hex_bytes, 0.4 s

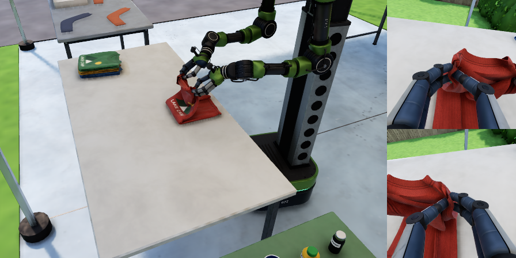R -52 777 1394, -74 52 -42, -47 5 88, 0, tips 0 -12 145, 12 4 147, -12 5 147. L 6 765 1236, -82 52 -24, -31 -5 95, 0, tips 0 9 145, 12 -6 147, -12 -5 147. Base. Camera 912, 0 62 78, 100 0 0

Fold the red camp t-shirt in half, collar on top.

7BD7C979280194F7E1FFF8008008008008008008008008007827F17037FB94A81CFFF800800800800800800800800800800800800
